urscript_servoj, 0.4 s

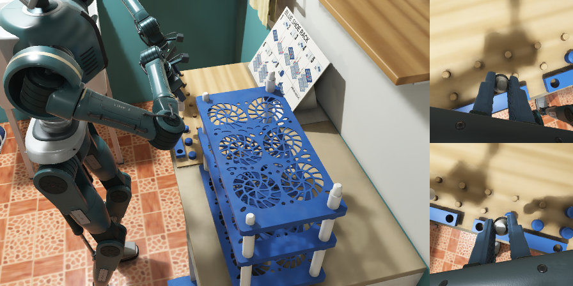R joints 63 6 -87 109 -139 87 64, 363 105 166, 35 25 -90, 57 -82 0, 18. L joints 80 82 -115 134 -137 48 47, 353 282 128, 40 -15 -91, -37 -93 -1, 18. Torso joints 487. Base. Camera 390 -1112 1086, 5 73 -69, 100 -8 -1
servoj([1.0955, 0.1100, -1.5242, 1.9036, -2.4199, 1.5193, 1.1219]) # right
rq_move(214) # right
servoj([1.3970, 1.4287, -2.0037, 2.3325, -2.3878, 0.8401, 0.8239]) # left
rq_move(214) # left
set_torso([0.487])
set_base([0.000, 0.000, 0.0000])

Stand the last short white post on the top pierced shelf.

servoj([1.1766, 0.3175, -1.3718, 2.1589, -2.2622, 1.6741, 1.1768]) # right
rq_move(255) # right
servoj([1.5136, 1.2271, -1.9614, 2.3692, -2.2960, 1.0116, 0.9806]) # left
rq_move(254) # left
set_base([0.000, 0.000, 0.0002])
